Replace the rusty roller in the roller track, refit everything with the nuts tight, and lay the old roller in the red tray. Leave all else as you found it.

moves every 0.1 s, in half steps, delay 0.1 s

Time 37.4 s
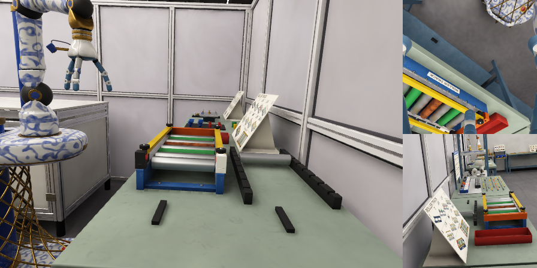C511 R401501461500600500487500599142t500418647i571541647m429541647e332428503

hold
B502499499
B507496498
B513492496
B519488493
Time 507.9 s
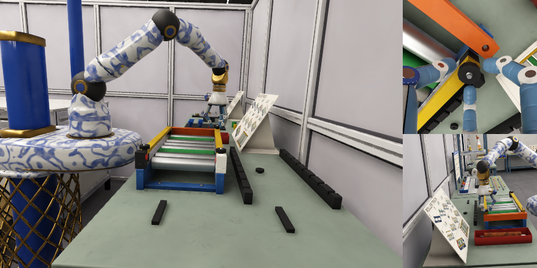C511 R521539523500600500598500520039t500472647i524513646m476514646e469449467

R500500500500394500500e516522476
R500500500501394498500
R498500499501394498500
R498500499498392499500e514524482
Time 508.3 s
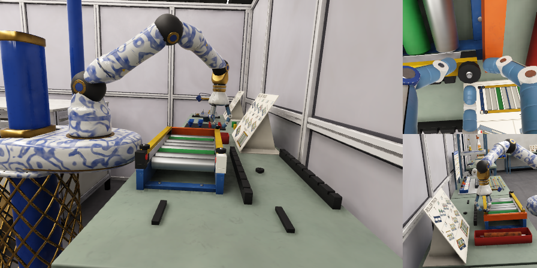C511 R521539523500600500553500585039t500472647i524513646m476514646e472453462

R500500500498392499500
R500500500500392500500
R500500500500394500500e513526484
R500500500501402498500
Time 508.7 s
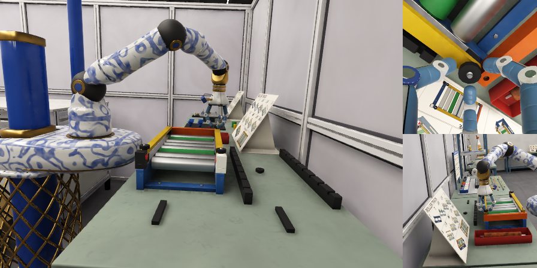C511 R521539523500600500473500596039t500472647i524513646m476514646e475458458

R500500500500438500500
R498500499498480499500
hold
R500500500500500500500
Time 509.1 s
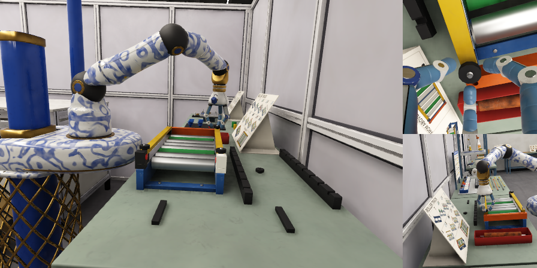C511 R521539523500600500432500573039t500472647i524513646m476514646e477461456

hold
hold
R501498498500502500500t500503500i499499501m502499501
Rt500505500i497498501m503498501
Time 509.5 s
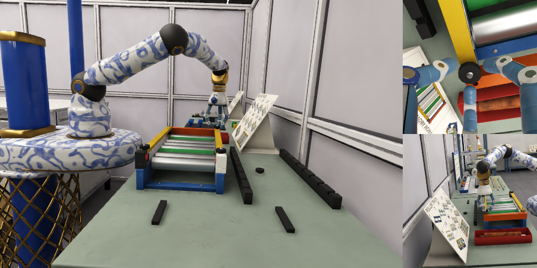C511 R521539523500600500432500573039t500472647i524513646m476514646e477461456

R501500498500502500500t500505500i496498500m504498500
R498500499500502500500t500505500i495498500m505497500
R498500499500504500500t500504500i495497500m505497500
R500500500500510500500t500506498i492496497m508495497
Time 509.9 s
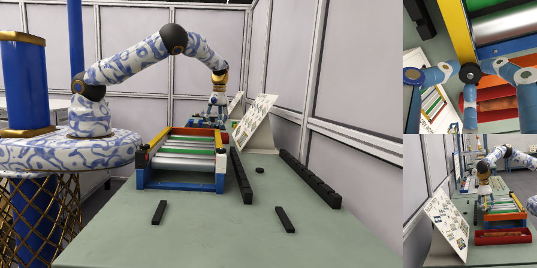C511 R521539522500600500433500574029t500478647i520511647m480512647e476461456

R500500500500546500500t500513494i484491491m517490491e499494504
R500500500500586500500t500513493i483491490m518490489
R500500500502604501500t500512494i485492492m515490491
R500498500502606501500t500513493i482491490m517489490
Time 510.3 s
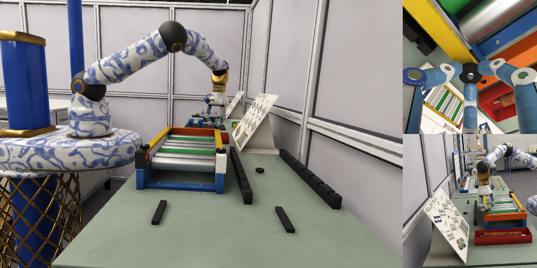C511 R521540522500600500472500596023t500481646i517509646m483510646e476459457

R498498499499608502500t500518491i477488486m522486486e487480516
R499498502499608502500t500520489i474486483m525485483
R499498502502606501500t500520489i474486482
R500496500500606500500
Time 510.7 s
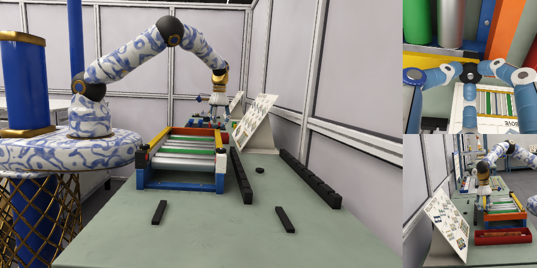C511 R521540522500600500552500586022t500481645i517509646m484509645e473454461

R500496500500606500500t500521489i473486483e488482519
R500498500500608500500
R500496500502606501500
R499496502502606501500
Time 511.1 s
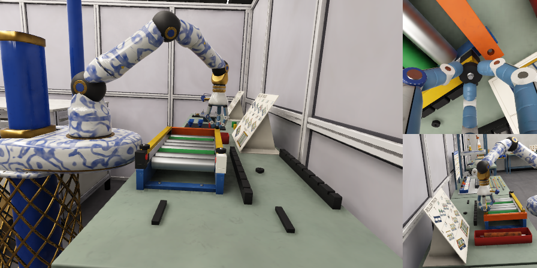C511 R521540522500600500598500521022t500481645i517509645m484509645e470449466

R500496500500606500500e487484521
R500496500500608500500
R500498500500606500500
R500498500500606500500
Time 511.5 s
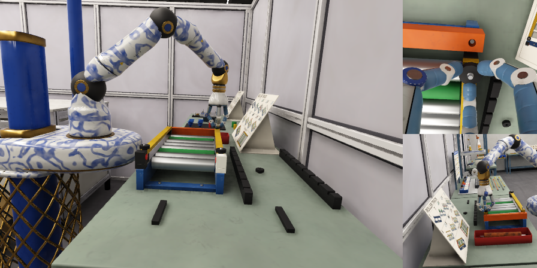C511 R521540522500600500582500443022t500481645i517509646m483509645e466446471

R500496500500606500500
R500496500500606500500e488492519
R501498498500606500500
R501498498502608501500t500518491i476488485m521487486
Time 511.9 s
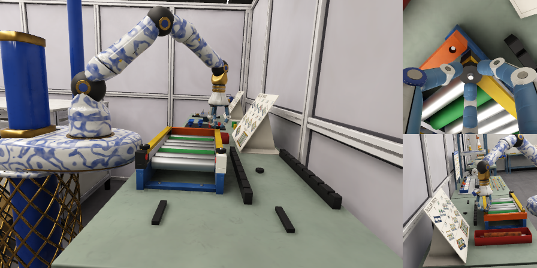C511 R521540522500600500515500401022t500481645i518509646m484510645e463443476

R501496498500608500500t500515493i479492489m517488490
R501496498499600502500t500517491i475491486m518486488
R498498499499562502500t500516492i477496488m515483489
R498498499500522500500t500514493i478501490m511481490
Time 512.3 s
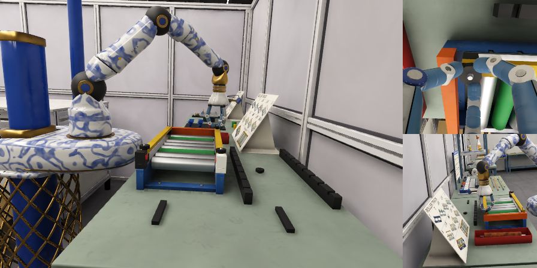C511 R521540522500600500444500417022t500482645i519502645m488515645e460441481

Rt500515493i475502489m511478489
Rt501516491i473502487m513476487
Rt500513494i479497490m514483490
Rt500505498i493500497m505494497
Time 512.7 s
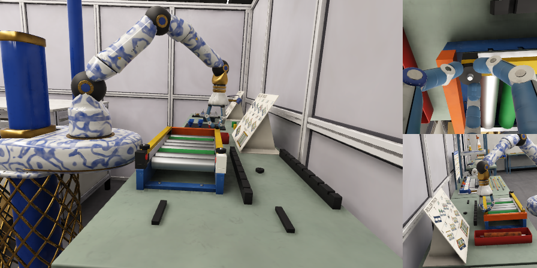C511 R521540522500600500441500419021t500482645i518503645m487514645e460441482

Rt500499500i501500500m500501500
R498496499500498500500t500499500i501501500m499501500
Rt500498500i501501500m498501500
Rt500498500i501502500m498501500
Rt500494500i504505500m494502500
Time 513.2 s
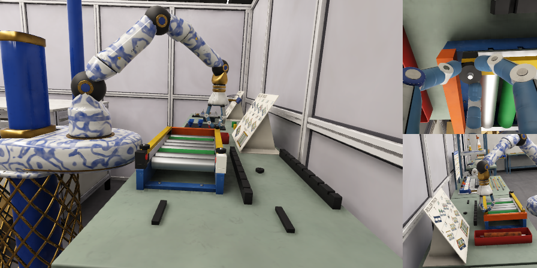C511 R521539522500600500442500419026t500479646i521503645m486516645e460441482

R500484500t500492500i507509501m491501501
R501468498500496500500i505509501m491499501
R505450487500484500500i502507501m493498501
R512444470500468500500t500498501e494488472
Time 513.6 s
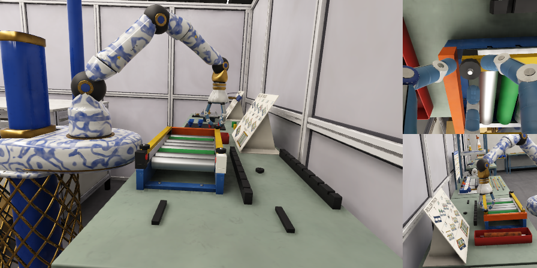C511 R521536522500600500443500418040t500472646i526510646m478517646e459440482

R521460453500444500500i500502500e503494460
R532482437498424499500e514504456
R533496434498416499500i500501500m499500500
R532500431500414500500
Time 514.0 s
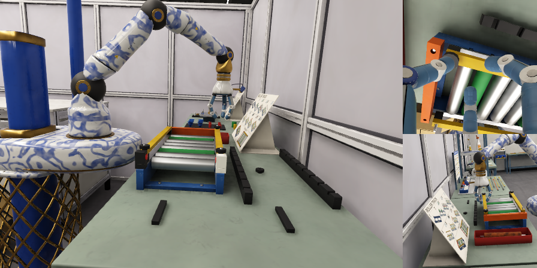C511 R526527513500600500479500402044t500470647i526514646m475515646e459439474

R533500429500414500500
R532500431500416500500
R532498431500414500500
R532500431498414499500
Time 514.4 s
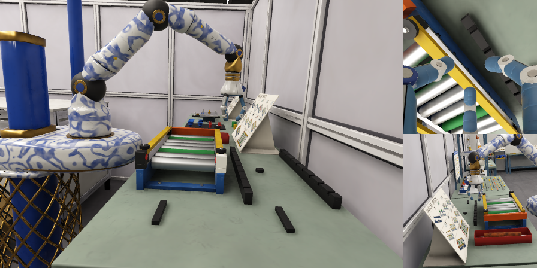C511 R533527497500600500543500410044t500470647i526515646m474515646e462441464

R535500430498414499500e518526451
R535500430500416500500
R533500429500416500500
R531500433501414498500
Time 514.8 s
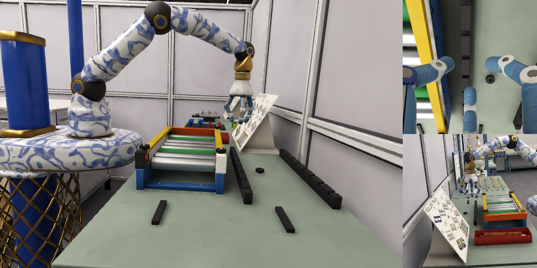C511 R540527482500600500589500455044t500470647i526515646m474515646e466447454

R532500431499414497500
R533500429498414499500
R531500433498416499500
R531506433498418499500e519544469
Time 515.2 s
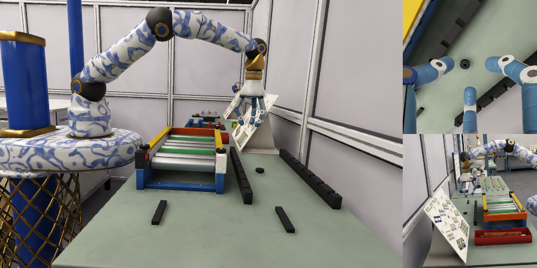C511 R547527466500600500598500519044t500470647i526515646m474515646e470454446

R529526438498426499500
R525550450500436500500
R515566469499460497500
R507576488499482497500
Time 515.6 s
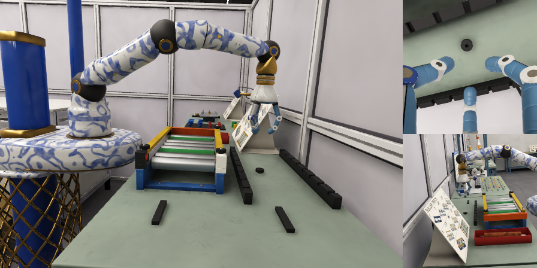C511 R553533453499600500573500569044t500470647i526515646m474515646e474464440

R501578498
R500576500
R500568500
R500556500
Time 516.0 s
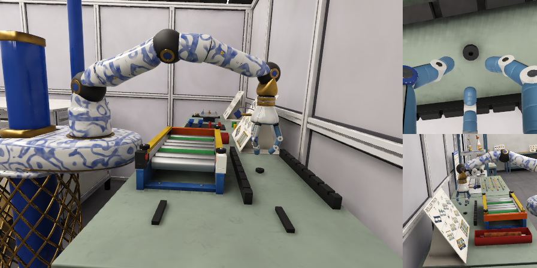C511 R554550451500600500567500574044t500470647i526515646m474515646e476470437

R499532502
hold
hold
hold
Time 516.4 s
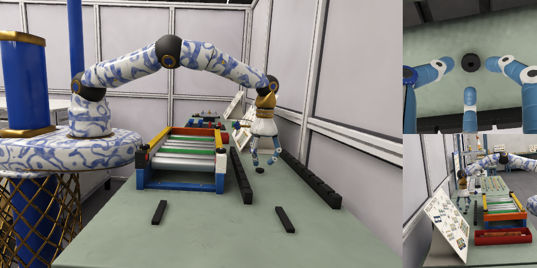C511 R554558452500600500567500574044t500470647i526515646m474515646e477473437

R500512500
R500526500
R500526500
R500518500e501514492
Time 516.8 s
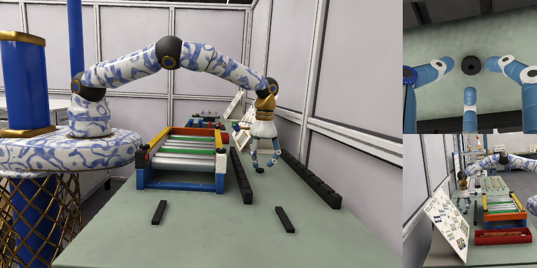C511 R554561452500600500567500574044t500470647i526515646m474515646e478474437

R500514500e501514492
R500514500e503508499
hold
hold
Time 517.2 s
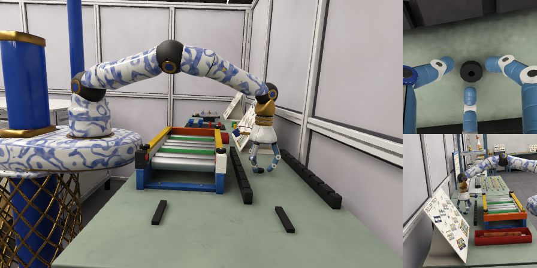C511 R554564452500600500567500574044t500470647i526515646m474515646e478477436

hold
R500500500500502500500t500504500i498499500m502498500
Rt500506500i493496500m504497500
R500500500500502500500i496498500
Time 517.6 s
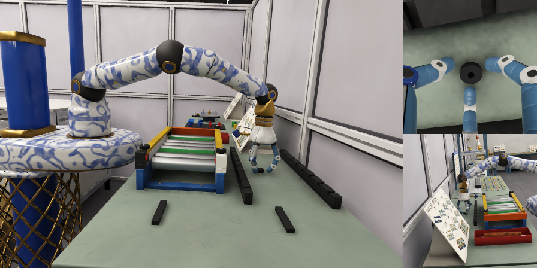C511 R554565452500600500568500574042t500472647i525514646m475515646e478477436

R500498500500502500500t500506500i496498500m504498500
R500498500500502500500t500505500i496498500m504498500
R500500500500502500500m504498500
R500500500500502500500t500503499i497498499m503498499
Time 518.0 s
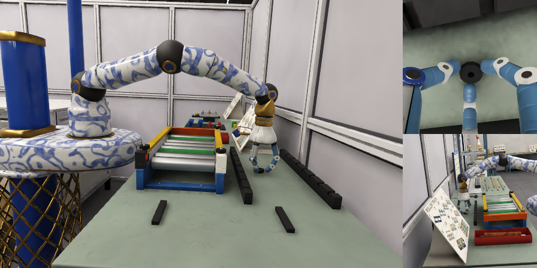C511 R554564452500600500569500573029t500479647i520512646m479512647e478477436

R500500500500502500500t500506497i493496497m508496497
R500500500500502500500t500500499i499499500m502499500
hold
Rt500502500i497498499m503498499
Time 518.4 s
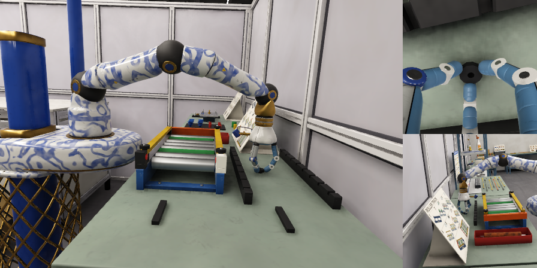C511 R554565452500600500570500572026t500480646i519511646m481511646e478477436

Rt500508498i491495496m508495496
R500496500t500511496i486493493m513492493
R500474500t500509496i488494494m511494494
R498448499t500506497i492495496m508496496
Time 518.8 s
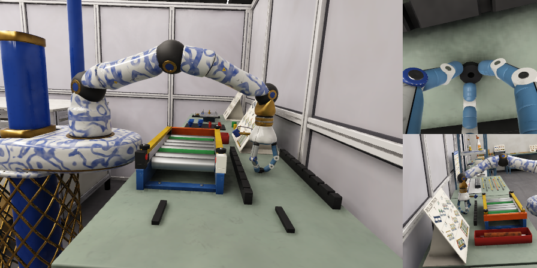C511 R554564452500600500570500572023t500482646i518510646m482510646e478477436

R498424499t500504498i494496497m506498498
R500408500m505498498
R500398500
R495398502500496500500t500505498i492496497m507497497
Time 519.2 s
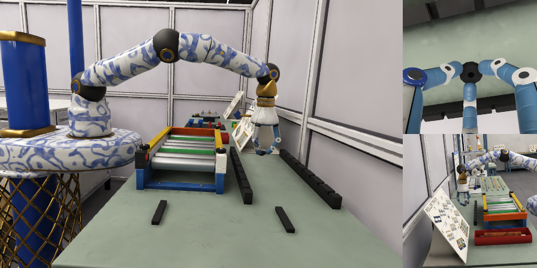C511 R554546452500600500570500572024t500481646i518510646m482510646e476469437

R481404516499482502500m507496497e479460504
R461420532499462502500t500506498
R442450548500442500500
R427478559500428500500t500505498m507497497
